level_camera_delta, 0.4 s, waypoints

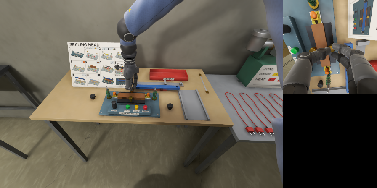R -63 499 577, -1 100 0, 25 0 97, 0, tips 0 -7 173, 15 15 177, -15 15 177. Base. Head -4 43. Camera 574, 0 69 72, 100 0 0

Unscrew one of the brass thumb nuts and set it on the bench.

R500502498500501500526t500482503i500510501m500509501 B500500500
